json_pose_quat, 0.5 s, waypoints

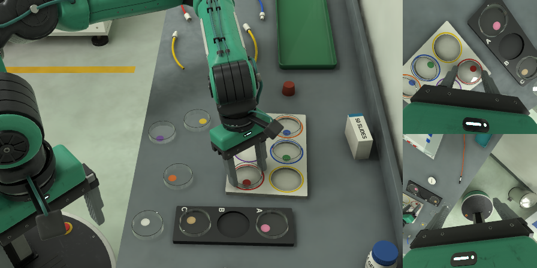R 577 25 1125, 0 0 -100, 0 -100 0, 110. L 493 439 848, 21 -2 -98, -16 -99 -1, 59. Camera 999 -64 1685, -55 43 -71, 66 75 -6
{"right": {"position": [0.577, 0.025, 1.125], "rotation": [0.001, 1.000, 0.000, -0.001], "gripper": 0.110}, "left": {"position": [0.493, 0.439, 0.848], "rotation": [0.003, 0.991, -0.079, 0.105], "gripper": 0.059}}

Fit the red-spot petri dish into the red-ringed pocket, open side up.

{"right": {"position": [0.578, 0.025, 1.125], "rotation": [0.000, 1.000, 0.000, 0.000]}, "left": {"position": [0.492, 0.439, 0.846], "rotation": [0.008, 0.989, -0.078, 0.125], "gripper": 0.056}}
